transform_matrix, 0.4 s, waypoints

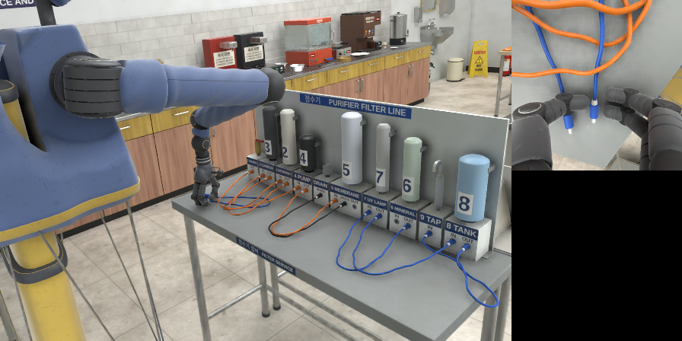R 563 215 2, -1 0 -100, -90 -44 1, 21, tips 0 -23 158, 15 21 160, -15 21 160. Camera -225 -1323 788, 52 77 -36, 81 -59 -8
matrix: 0.437 -0.899 -0.010 0.563 -0.899 -0.437 -0.002 0.215 -0.002 0.010 -1.000 0.002; gripper: 0.021; thumb: 0.000 -0.023 0.158; index: 0.015 0.021 0.160; middle: -0.015 0.021 0.160

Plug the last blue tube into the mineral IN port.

matrix: 0.428 -0.904 -0.011 0.567 -0.904 -0.428 -0.003 0.217 -0.002 0.011 -1.000 -0.001; gripper: 0.017; thumb: 0.000 -0.018 0.159; index: 0.015 0.017 0.160; middle: -0.015 0.017 0.160
